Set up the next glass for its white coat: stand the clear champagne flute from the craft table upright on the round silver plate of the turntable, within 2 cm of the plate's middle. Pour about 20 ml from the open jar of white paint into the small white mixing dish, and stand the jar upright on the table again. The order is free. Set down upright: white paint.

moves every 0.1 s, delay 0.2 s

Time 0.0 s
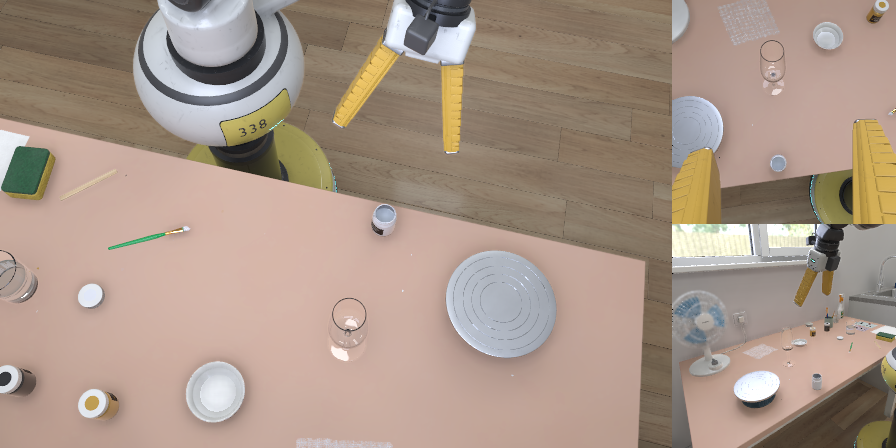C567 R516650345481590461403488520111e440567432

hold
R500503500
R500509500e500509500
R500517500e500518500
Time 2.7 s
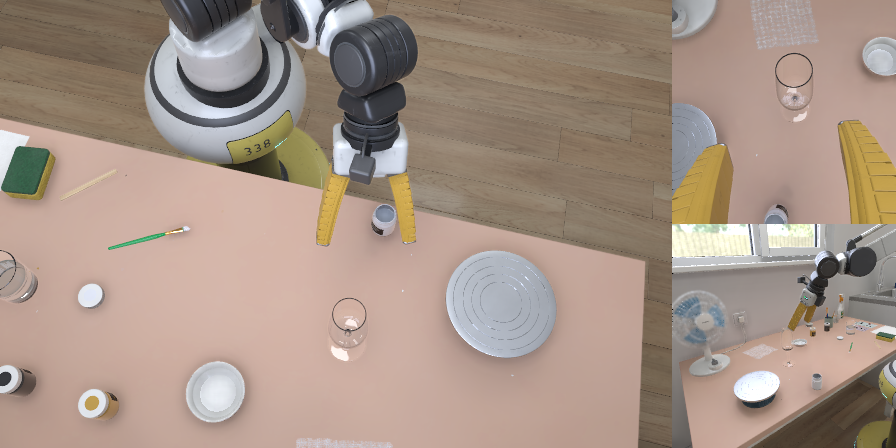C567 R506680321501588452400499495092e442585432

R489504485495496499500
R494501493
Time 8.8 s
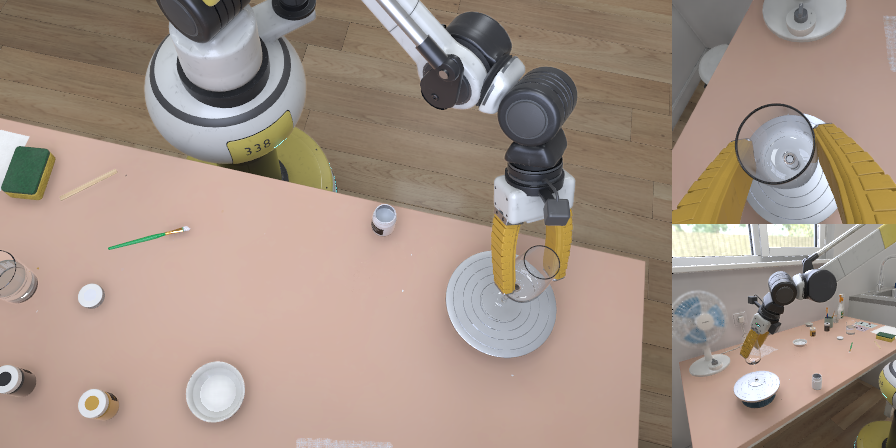C567 R565690311515583447404500472054e475594406

R499505500
R500505500
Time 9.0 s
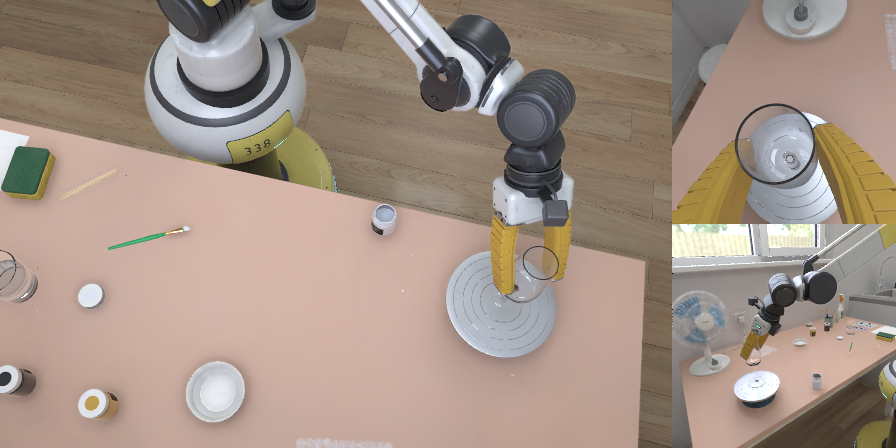C567 R565691311515583447404500472054e475594406

R500500500
hold
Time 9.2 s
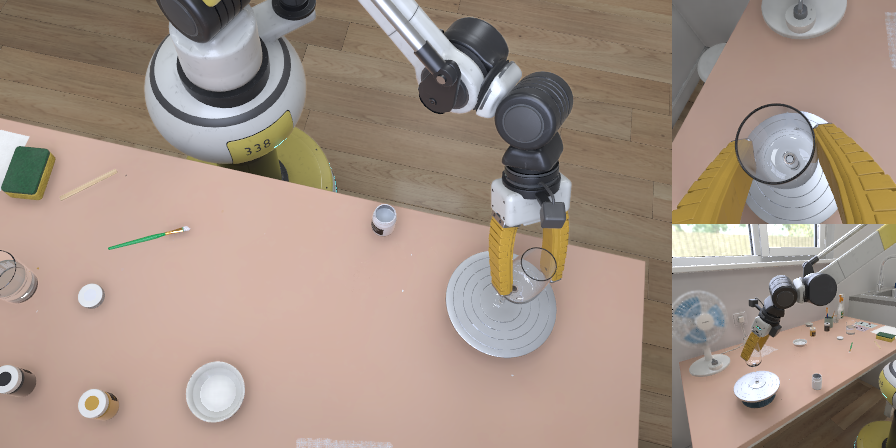C567 R565692311515583447404500472054e475594406

hold
hold
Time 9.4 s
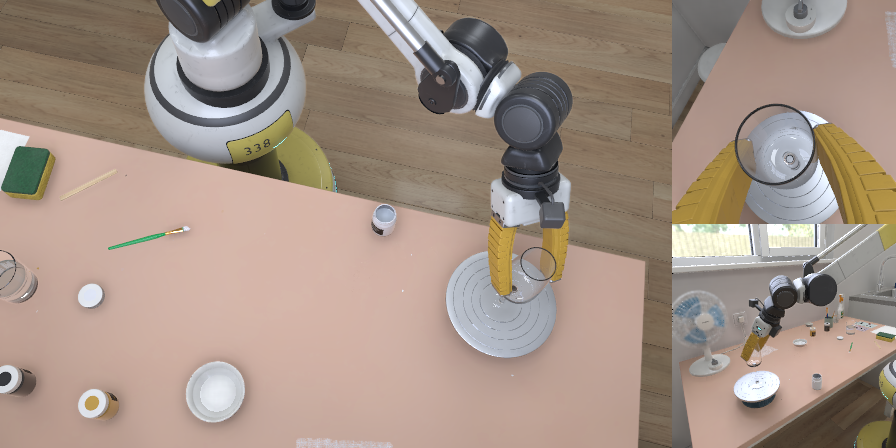C567 R565692311515583447404500472054e475594406

hold
hold
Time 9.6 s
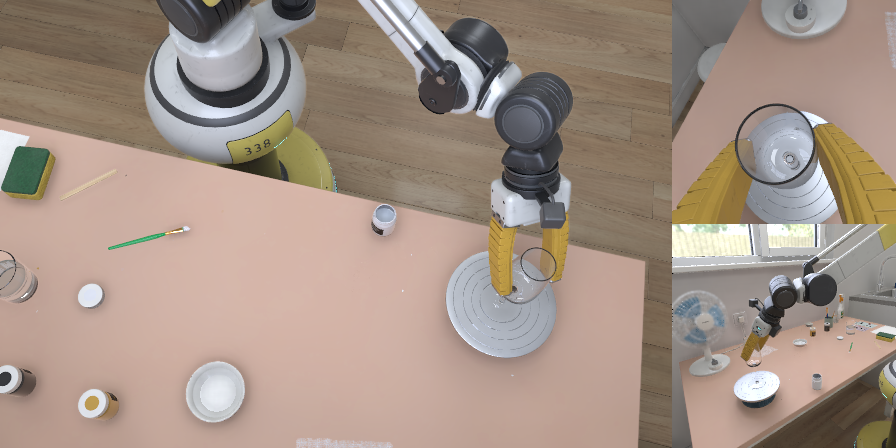C567 R565692311515583447404500472054e475594406

R500500500500500500540
hold
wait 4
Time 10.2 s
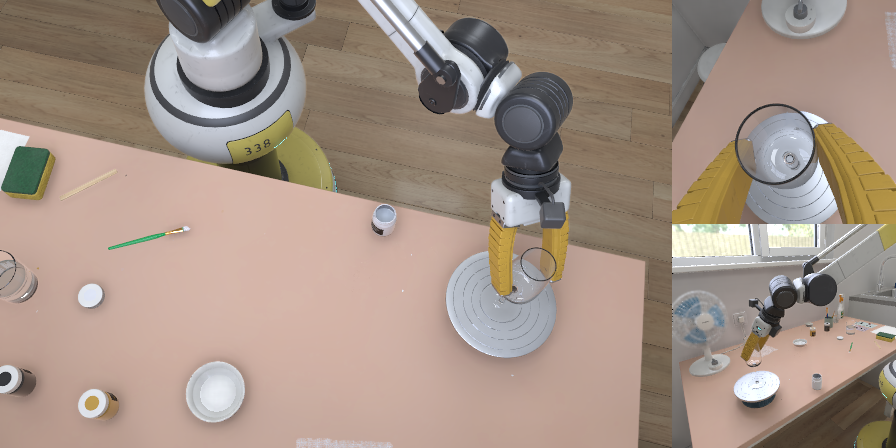C567 R565692311515583447404500472054e475594406

hold
hold
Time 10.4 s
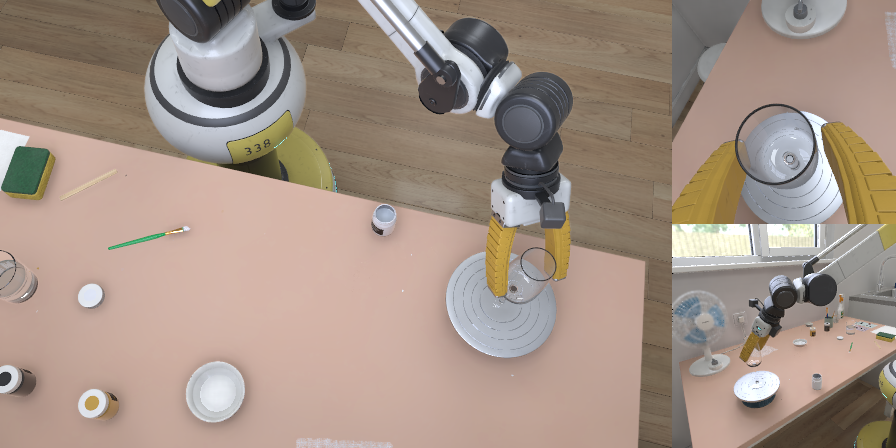C567 R565692311515583447404500472080e475594406

hold
hold
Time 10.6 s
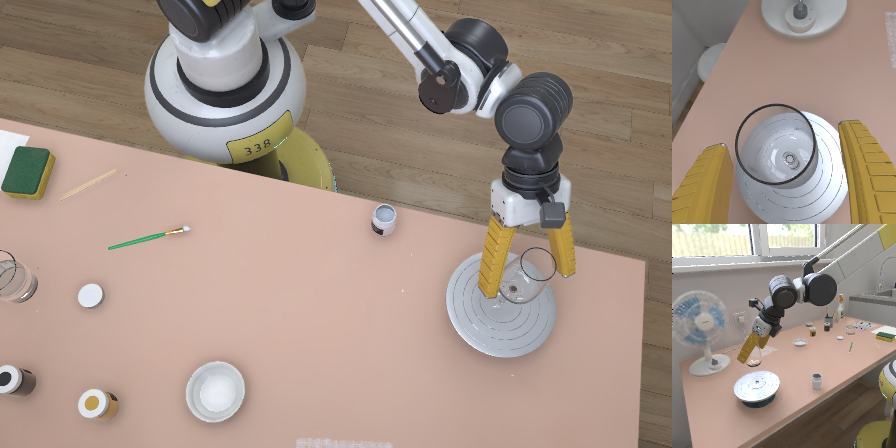C567 R565692311515583447404500472093e475594406

R500499501
R500498503
R498494508
R496489515
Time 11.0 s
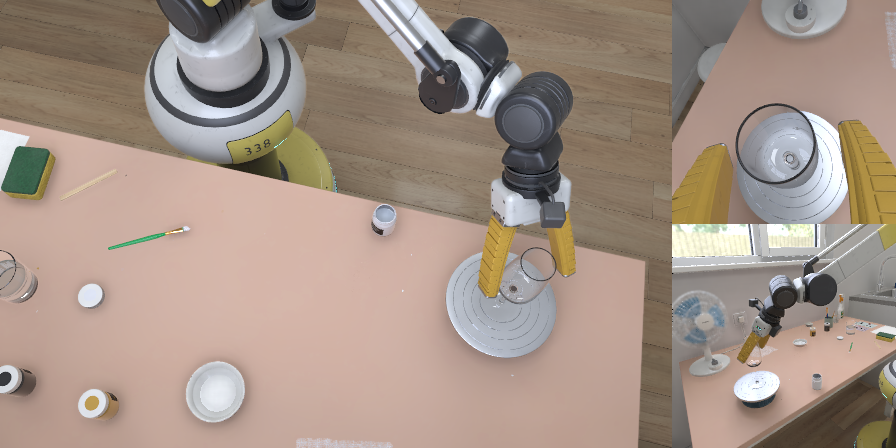C567 R565692311515583447404500472093e475594406

R493484524
R492483530500501500484
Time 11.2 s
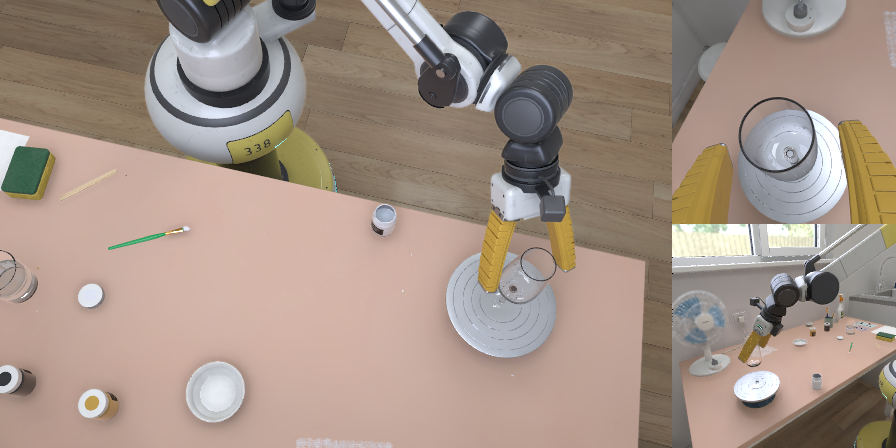C567 R564690314515583447404500472093e474593407

R491490533501503501500
R491502533501505502500
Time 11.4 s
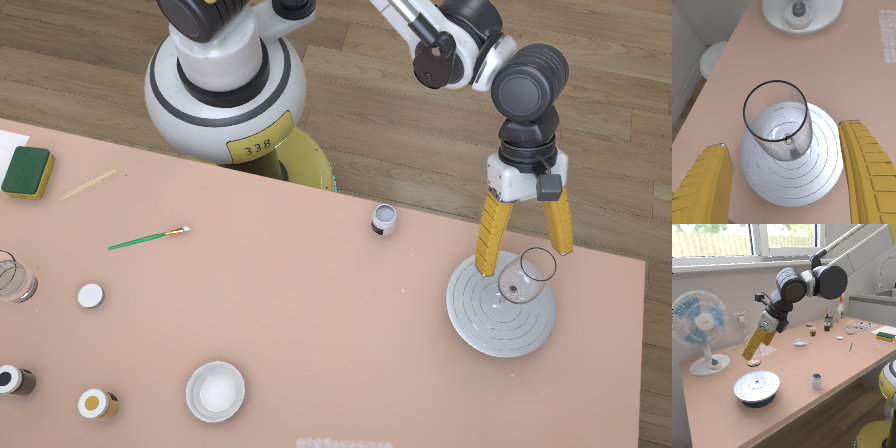C567 R563686319515583447404500473093e471591411

R491518533501508502500
R490530535501511502500
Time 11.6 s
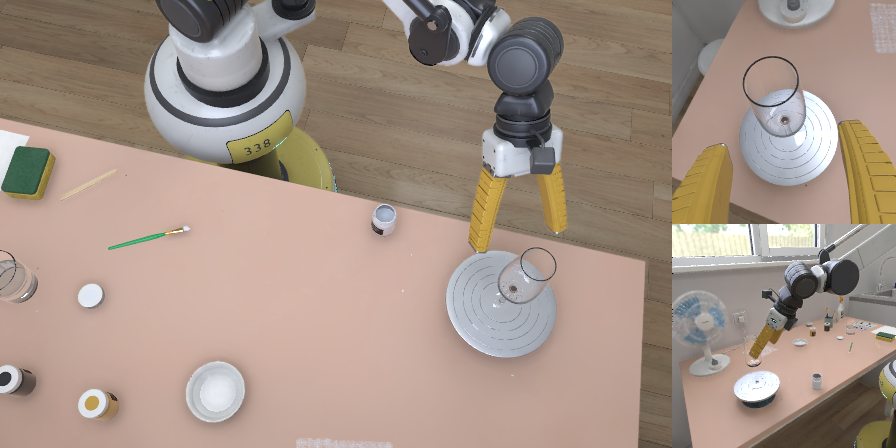C567 R561685327513584447403500475093e467589415

R487536535501513503500
R484537535500514504500
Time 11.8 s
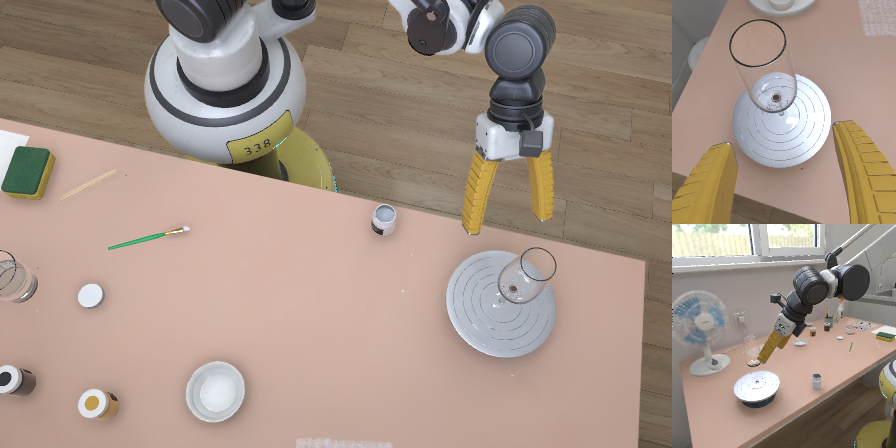C567 R558690334509584446402499482078e467589417

R480536536499515503500
R478534535497515502500
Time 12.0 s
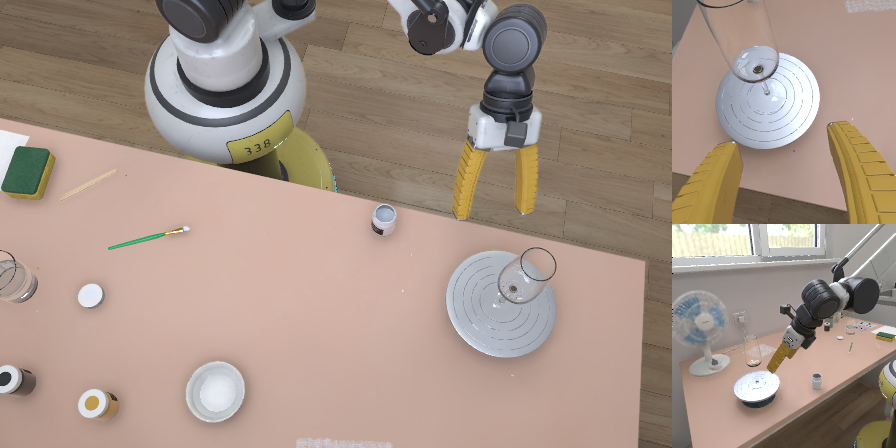C567 R555697341502584445400497491077e469590417

R473530535496516502500
R470528536495517502500
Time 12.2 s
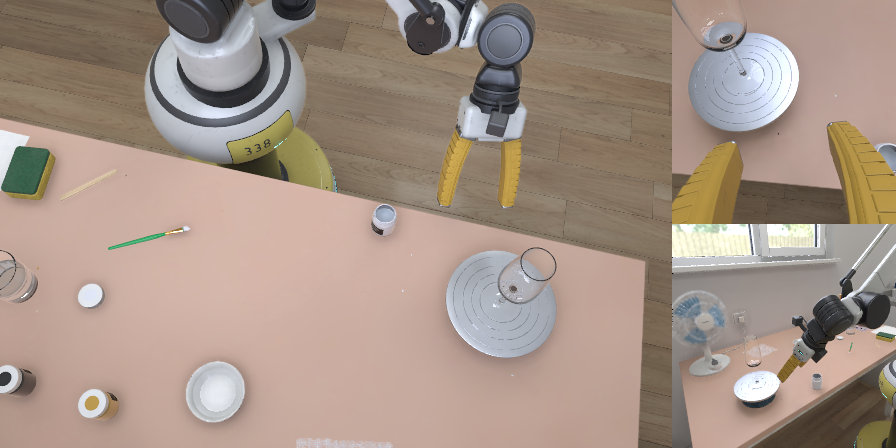C567 R551705349495582444400495502077e473591418

R467525535494517501500
R467521531493516500500
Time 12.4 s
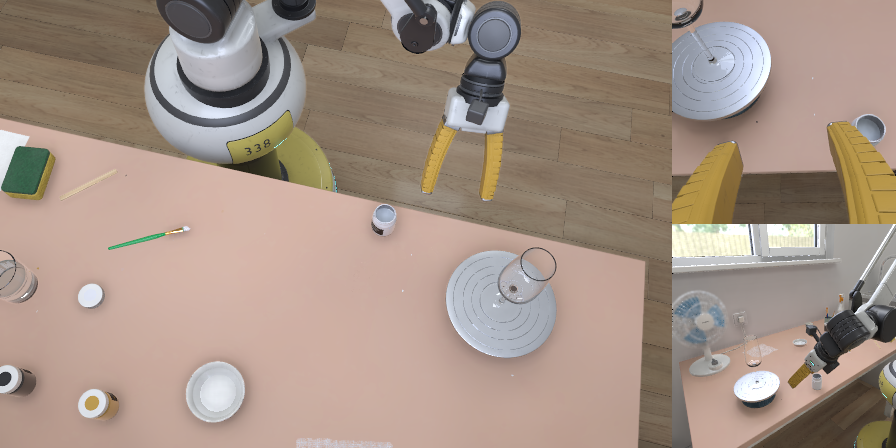C567 R545711357488580441401495514077e476592419

R468516526492514500500
R473511521493512500500
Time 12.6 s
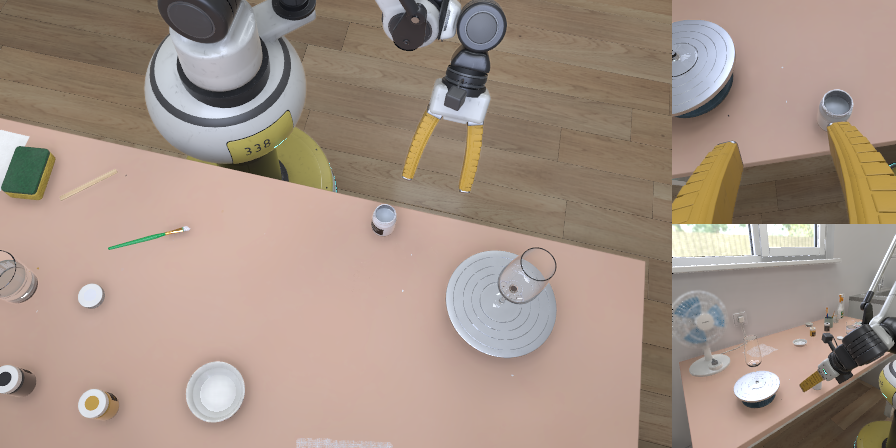C567 R538716364481576438403496525077e480593421

R482507514496509500500
R490504507
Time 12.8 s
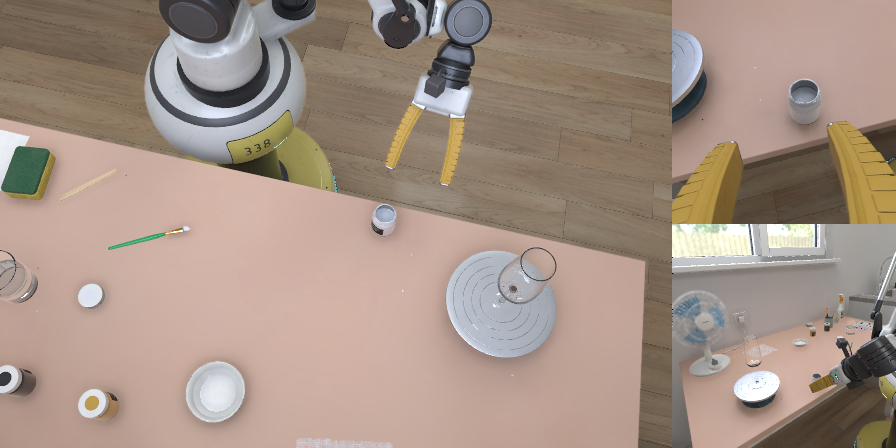C567 R531719369476572435406499534077e483594422

R496501502500502501500
hold
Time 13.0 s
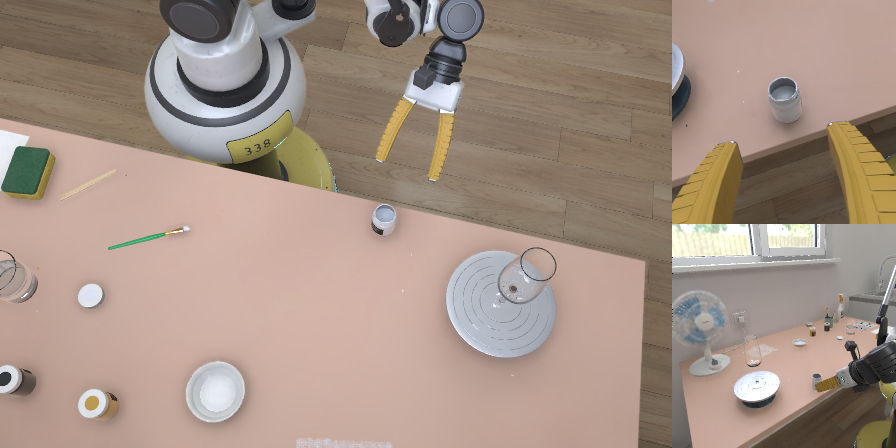C567 R528720372473571435408501539077e485595423

hold
hold
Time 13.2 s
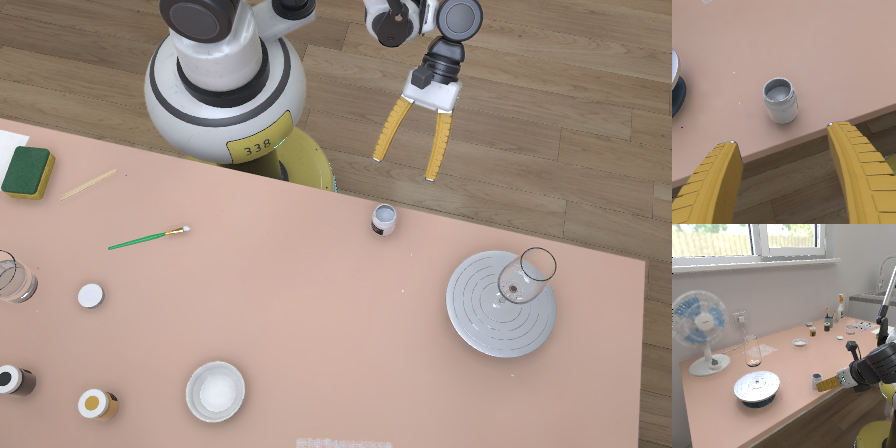C567 R527720372472571435408500540077e486595424

R499501498
R498502495502500499500
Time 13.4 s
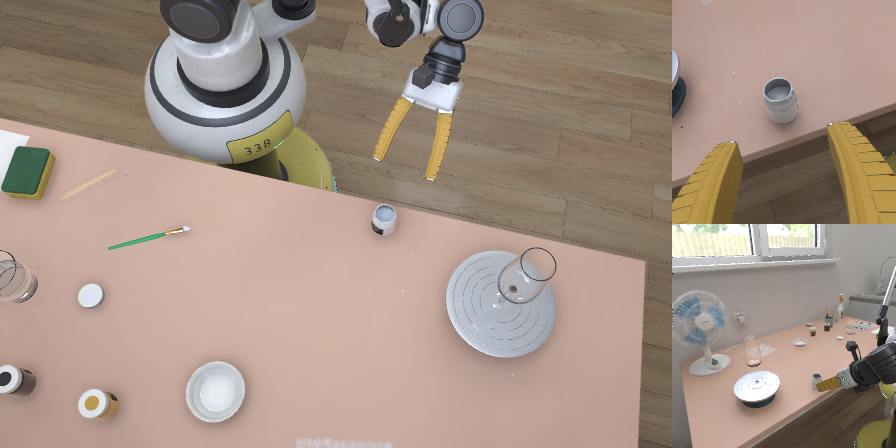C567 R527720372472571435408500540077e486595424

R495506487505500498500
R491509478508500497500
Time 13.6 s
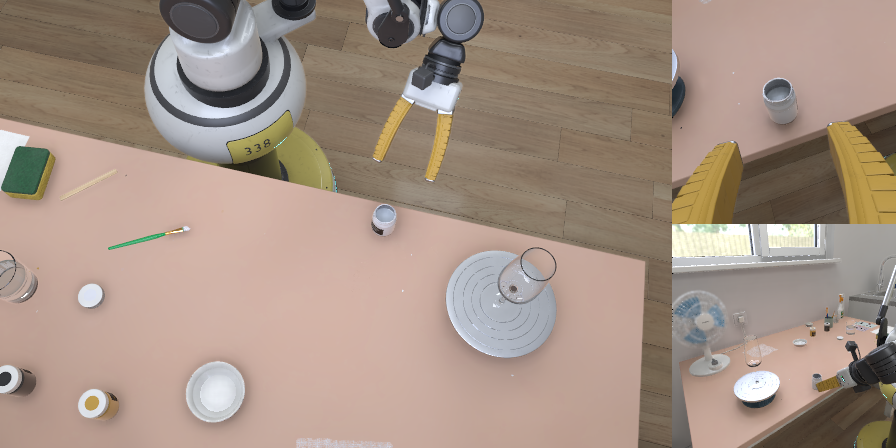C567 R527720371472571435408500540077e486596423

R487513471510500496500
R486515469510500495500
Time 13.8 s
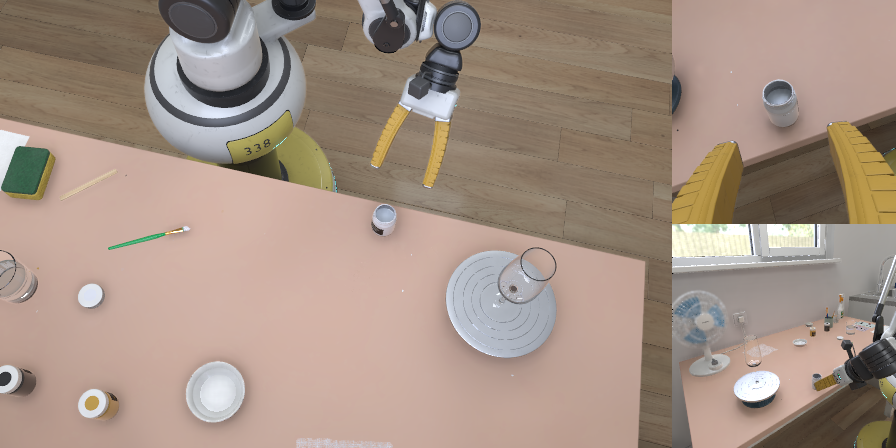C567 R526722368473574439408499540077e485595422

R487518472507500496500
R490520476505500497500
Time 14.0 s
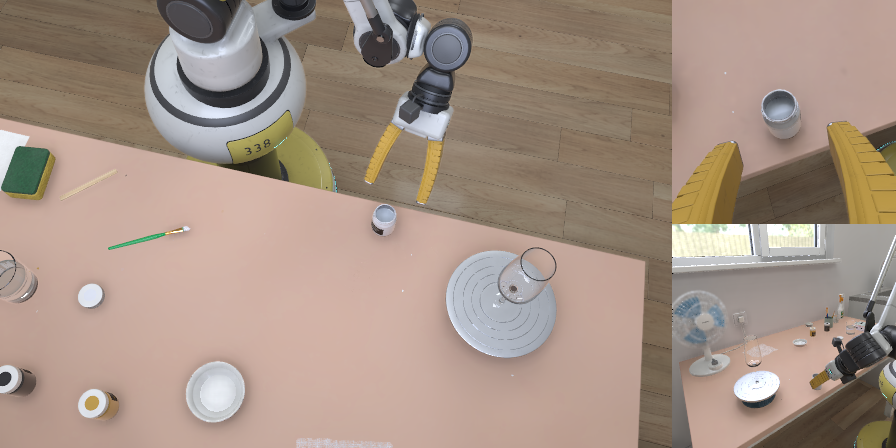C567 R523725361475580445409499540077e482594418

R493518484
R495514490500500500460
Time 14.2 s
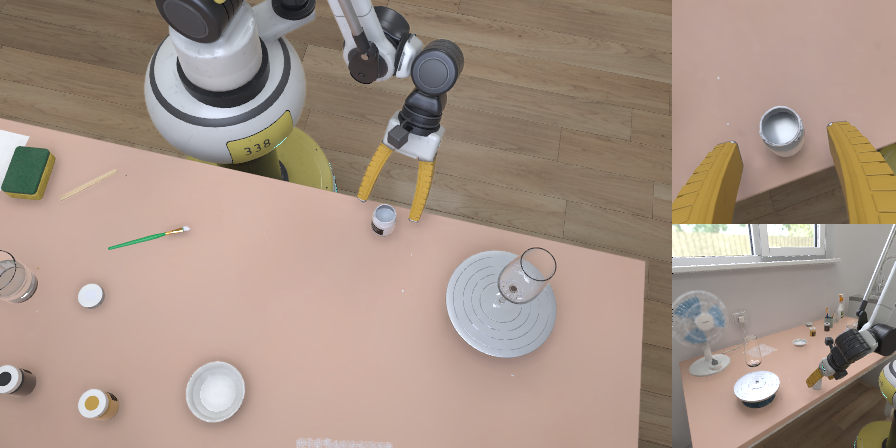C567 R520729355477583449409500541077e482595414

R498510495500500500460
R499505497500500500460
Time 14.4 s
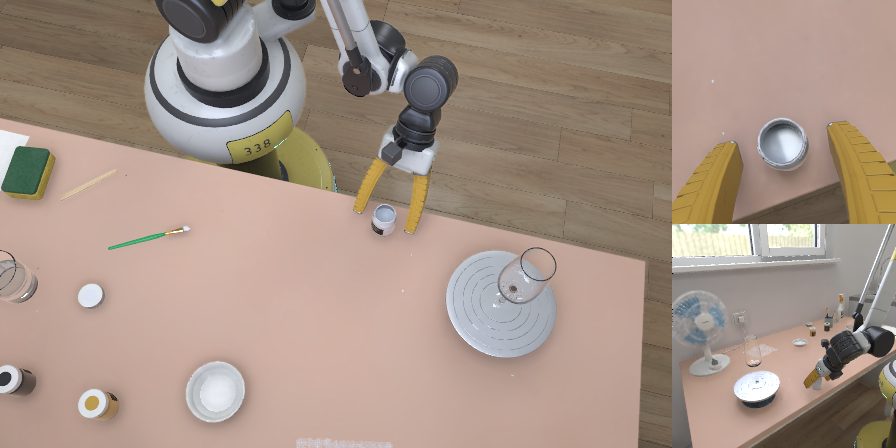C567 R519733352478584450409500541077e484597410

hold
R500500500500500500466
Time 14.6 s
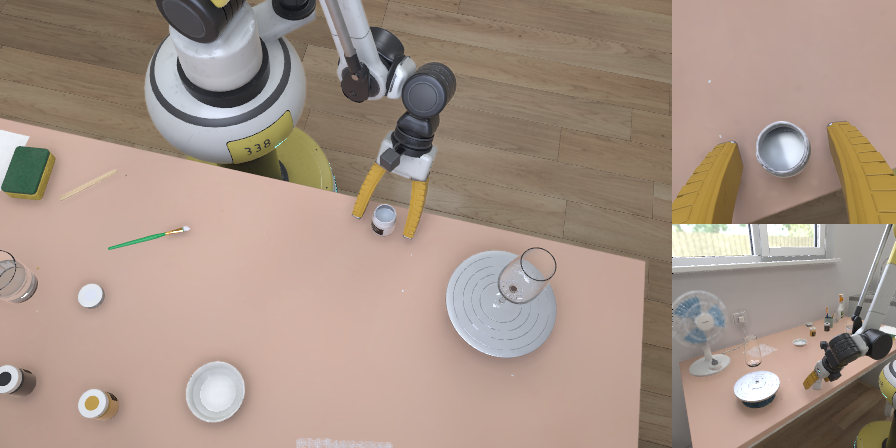C567 R519735351478584450409500541075e486598408

hold
hold
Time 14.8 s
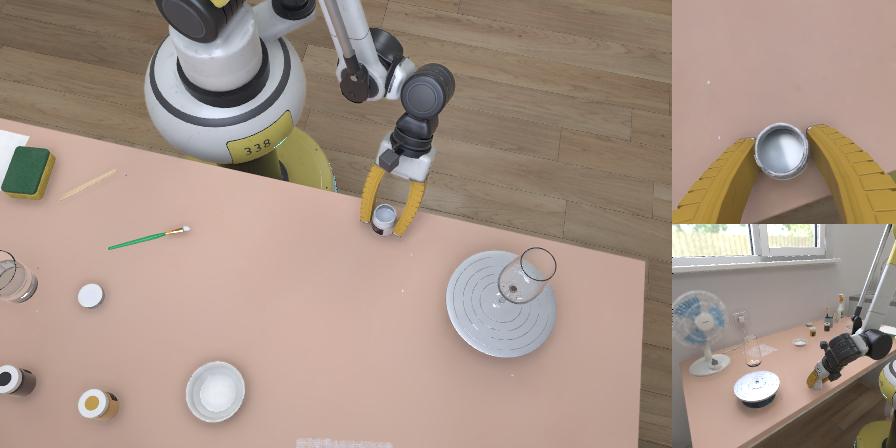C567 R518735351478584450409500541042e486598408

hold
hold
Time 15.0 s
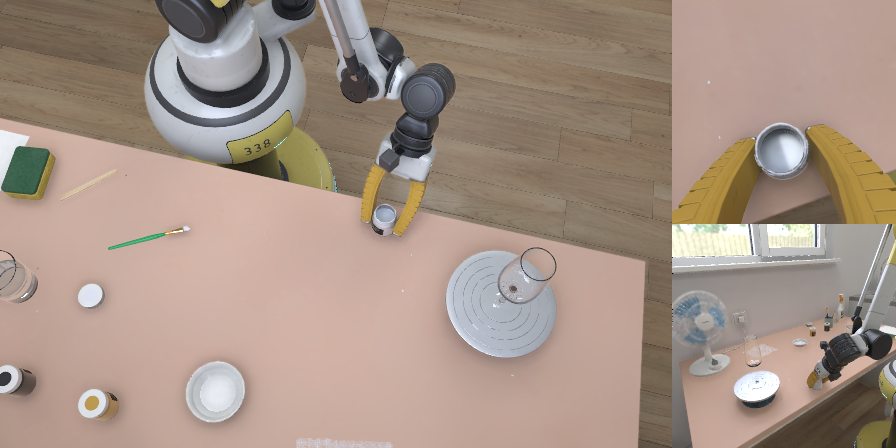C567 R518735351478584450409500541041e486598408

hold
R500500499500500500492
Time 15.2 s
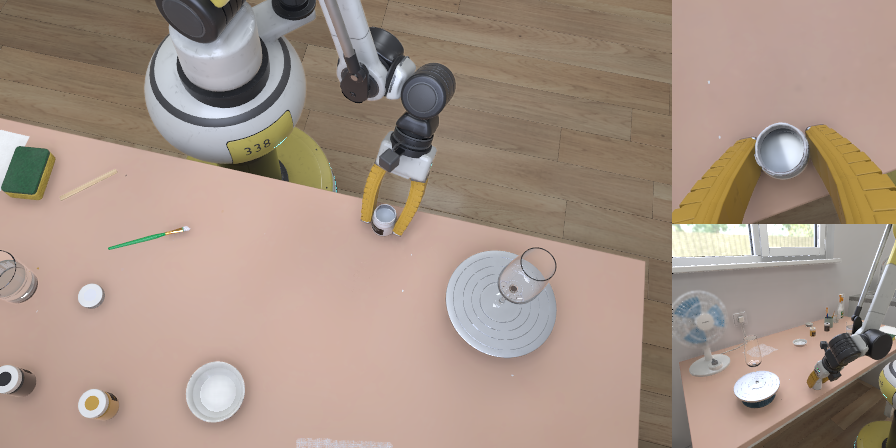C567 R518735351478584450409500541041e486598408

R500499499
R499494499
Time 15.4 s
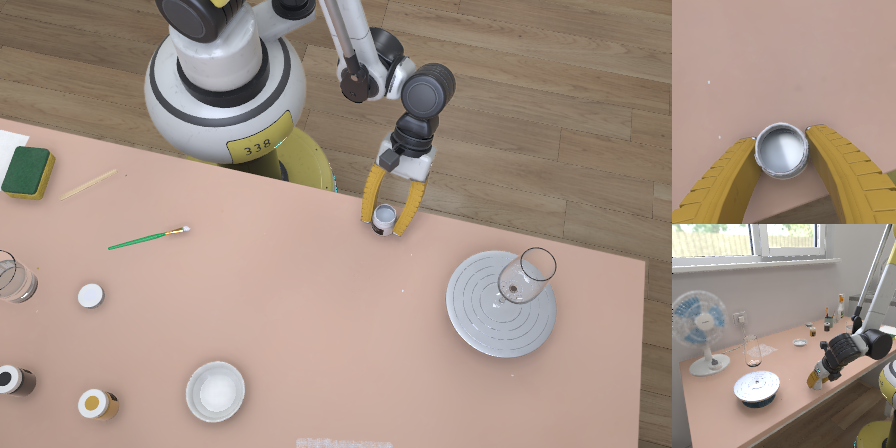C567 R518735351478584450409500541041e486598408

R498487498
R494479493500501499500
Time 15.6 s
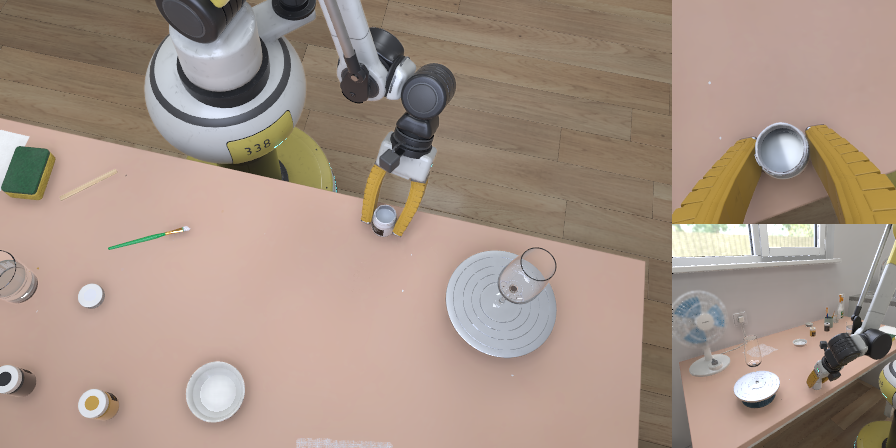C567 R519734351478584450409500541040e486598408

R489472487501501498500
R482470479502502497500
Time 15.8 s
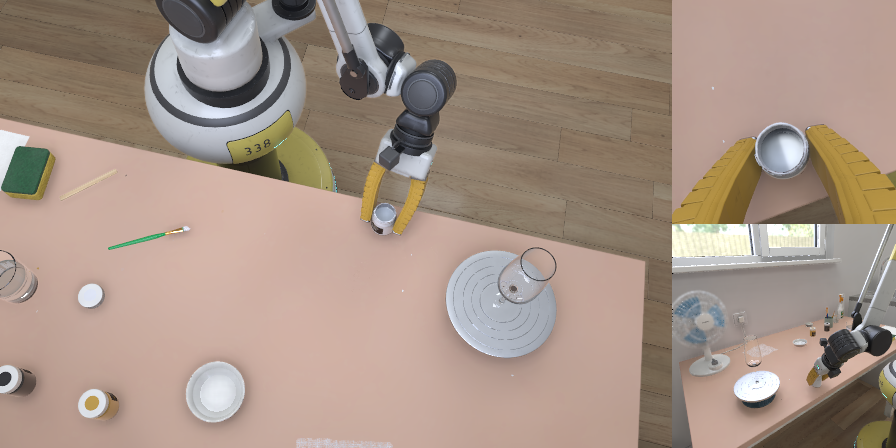C567 R518731350478584451409500541040e483597409

R477473474502503496500
R473481468503504495500
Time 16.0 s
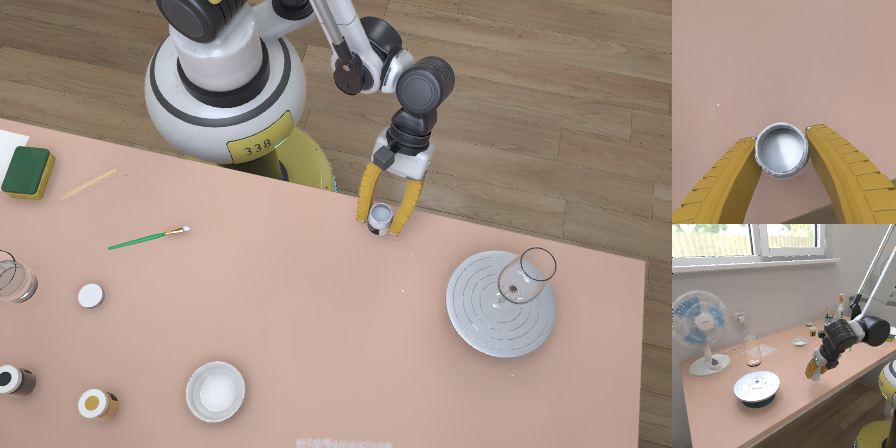C567 R515724347479585453409501542040e476593411

R469489466503504494500
R467495462503505493500
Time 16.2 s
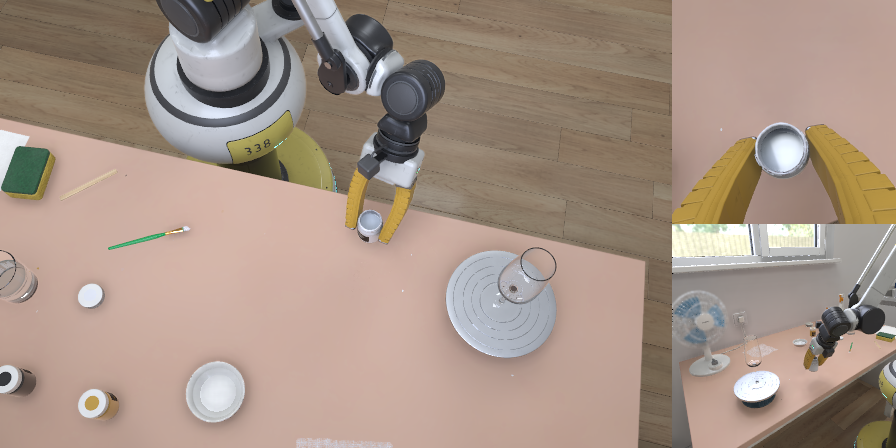C567 R510719341480587456410502544040e467590413

R466498461503505493500
R466500460504506493500
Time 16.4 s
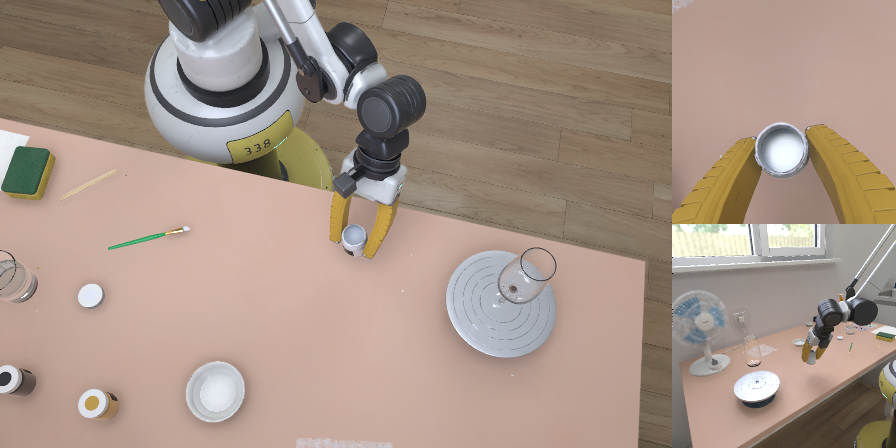C567 R503717333483590459412505547040e462588413

R467500461504506493500
R466500461504506493500
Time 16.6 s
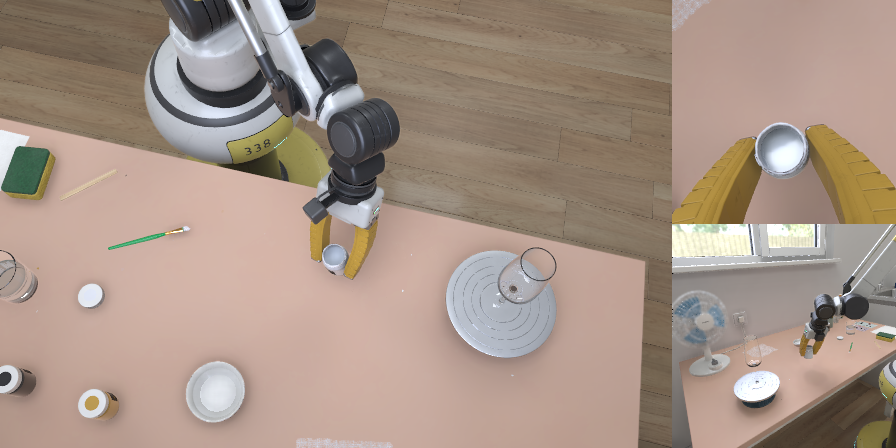C567 R496717325487592463414509551040e458588411

R467500461504505493500
R467500461504505493500
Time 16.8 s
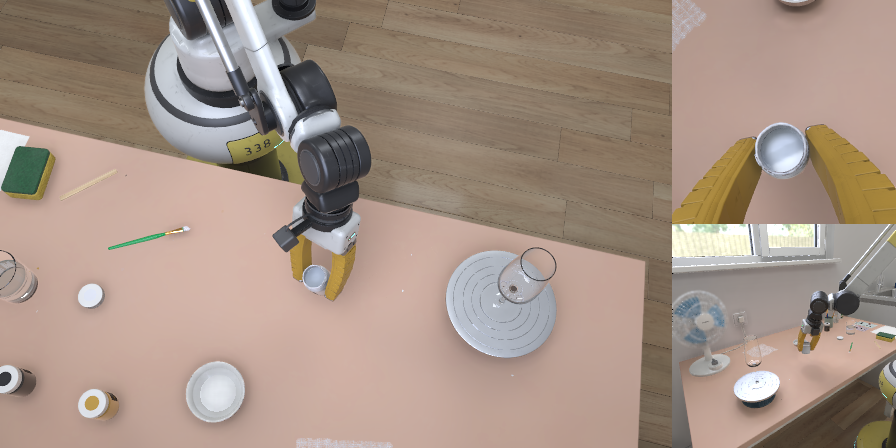C567 R488717316491594467418511555040e456589408

R466500460504506493500
R466501461504506493500
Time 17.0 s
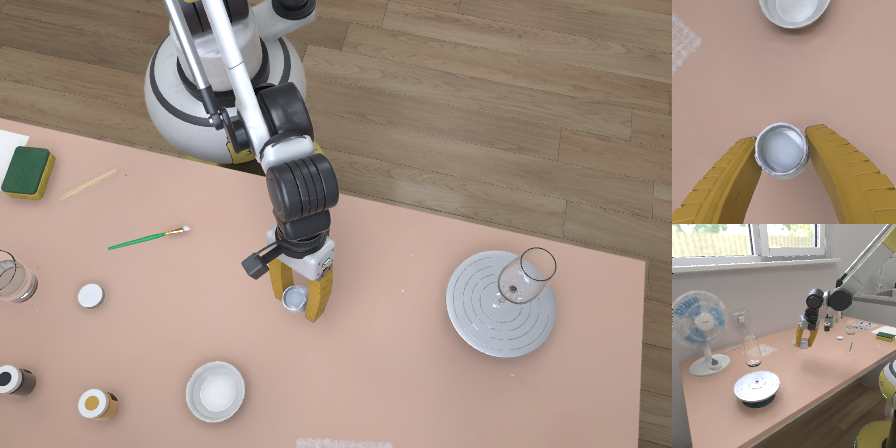C567 R481717308495595470420514559040e455589404

R467502463504505494500
R470503465503505495500
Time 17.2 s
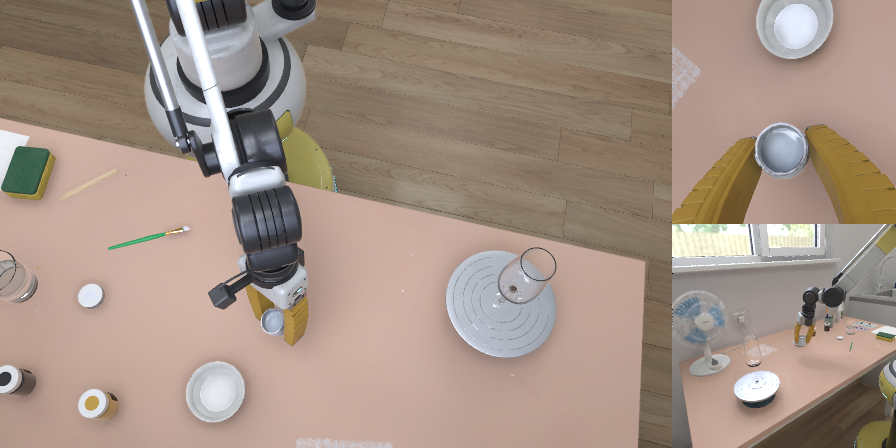C567 R474717299499597474424516563040e453591399

R473505469502504495500
R478507476502503496500
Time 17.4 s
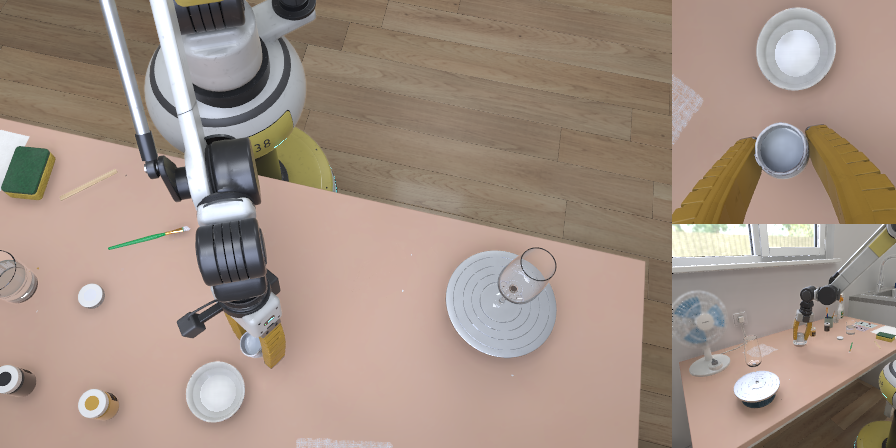C567 R467717291503597477427518566040e450593393

R483507482501502498500
R491505489500501499500
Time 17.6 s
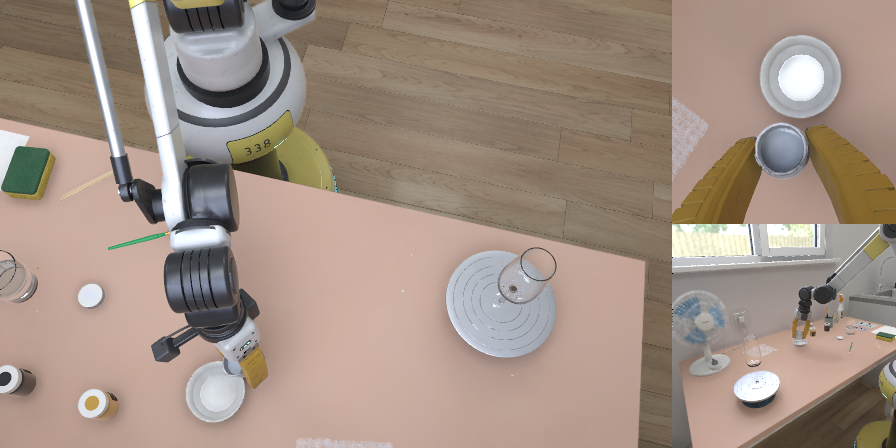C567 R461719285506598479430519568040e448595387

R496502495
R498501498
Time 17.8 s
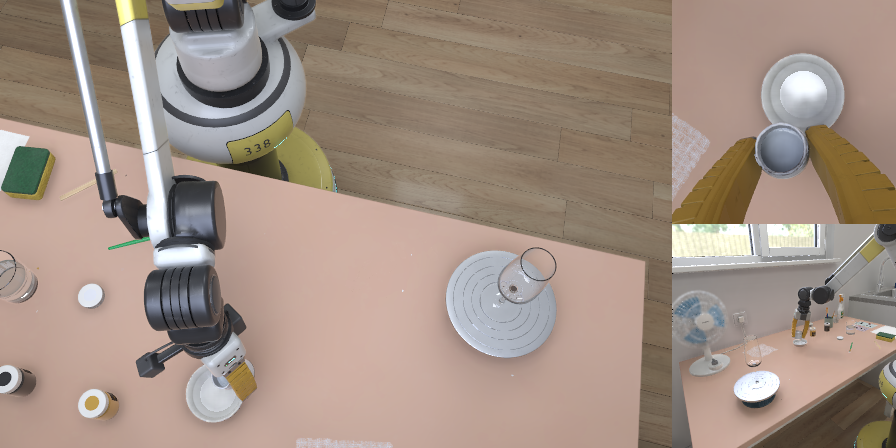C567 R458720282507598480431519569040e447598383

hold
hold
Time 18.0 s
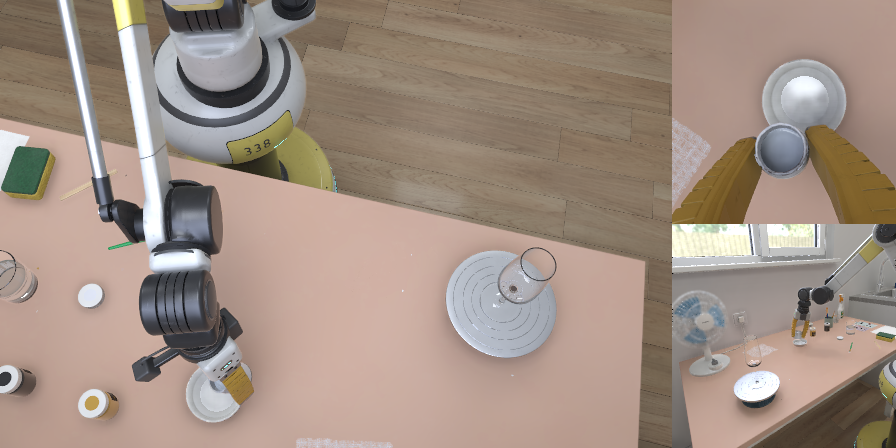C567 R458721281507598480431520570040e446598382

hold
hold
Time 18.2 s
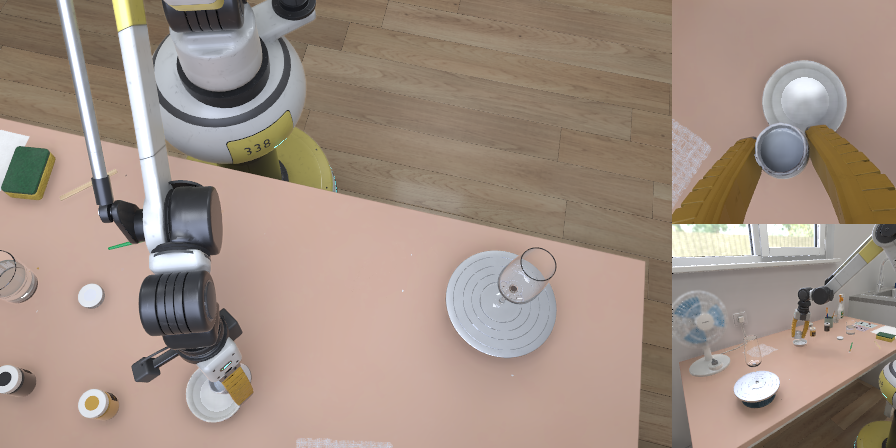C567 R457721281507598479431520570040e446598382

R500500500501500499500
R501501501502500498500
